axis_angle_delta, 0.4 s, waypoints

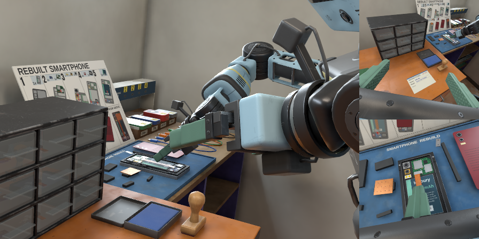R 583 -188 46, 67 -15 -73, -22 -97 0, 0. L 371 445 289, 64 -64 -42, -74 -66 -13, 110. Base. Camera 340 923 419, 17 -96 -22, -97 -20 10

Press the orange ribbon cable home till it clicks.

right position: -0.2 -0.1 -1.5; gripper: 0.0
left position: 0.0 0.0 0.0
base: 0.0 0.0 0.0
